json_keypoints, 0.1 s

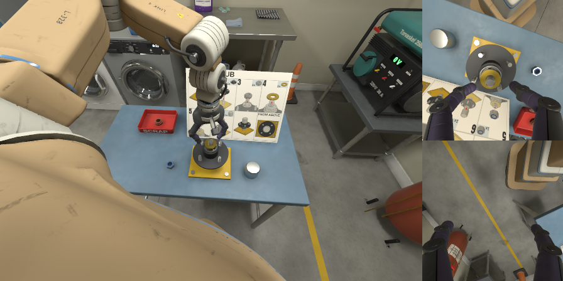R 298 -435 335, 0 0 -100, 0 100 0, 126, tips 0 -74 146, 0 74 147. L 345 245 178, 0 0 -100, -78 62 0, 55, tips 0 36 146, 0 -35 146. Base. Head 36 54. Camera 75 42 629, 48 34 -81, 58 -81 0
{"right": {"points": [298.6, -435.0, 454.8, 298.3, -507.7, 334.7, 298.3, -361.6, 335.0], "thumb": [0.0, -74.4, 146.1], "index": [0.0, 73.6, 146.7]}, "left": {"points": [345.1, 244.5, 297.7, 316.0, 267.8, 177.6, 374.6, 221.3, 177.7], "thumb": [0.0, 36.0, 145.7], "index": [0.0, -35.4, 146.5]}, "base": [0.0, 0.0, 0.000], "head": [0.622, 0.943]}

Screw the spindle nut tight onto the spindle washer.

{"right": {"points": [298.3, -434.7, 454.8, 298.2, -507.6, 334.7, 298.1, -361.5, 334.9]}, "left": {"points": [315.7, 279.0, 311.9, 285.9, 302.7, 192.0, 345.0, 255.8, 191.7], "thumb": [0.0, 37.0, 145.7]}, "base": [0.0, -0.1, 0.000]}
